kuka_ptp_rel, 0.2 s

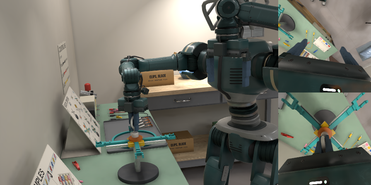R joints 89 38 -88 95 -91 91 -149, 487 -164 1044, 1 1 -100, -44 90 0, 7. L joints 131 46 -104 93 -61 105 -132, 433 238 1272, 0 0 -100, 0 100 0, 110. Torso joints 471. Base. Camera 1218 805 1476, -60 -76 -23, -77 63 -7

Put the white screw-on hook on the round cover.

R: PTP_REL {A1 0.00, A2 0.04, A3 0.00, A4 0.12, A5 -0.09, A6 -0.04, A7 1.07}
R: GRIP(0.5)
